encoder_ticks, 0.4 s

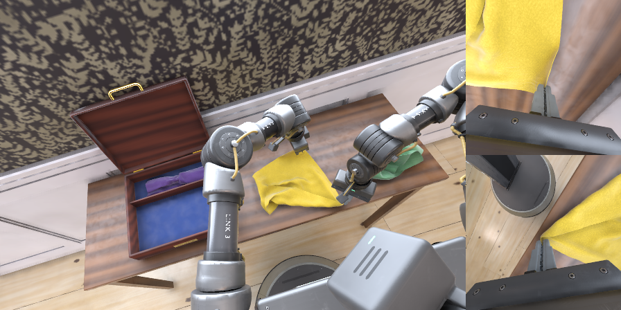R joints 100 29 -108 139 -67 -1 63, 337 -169 35, -10 10 -99, 71 70 0, 2. L joints 101 -12 -116 66 -55 21 86, 566 -102 47, 3 -21 -98, 100 3 3, 2. Torso joints 608. Base. Camera 128 145 883, 51 -1 -86, -26 -95 -15
3181,2381,817,3632,1282,2039,2764,2,3201,1913,726,2802,1427,2287,3026,2,608,0,0,2048

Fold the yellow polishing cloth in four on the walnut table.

3191,2393,827,3641,1283,2047,2723,0,3210,1940,741,2845,1431,2267,3031,0,608,0,0,2048
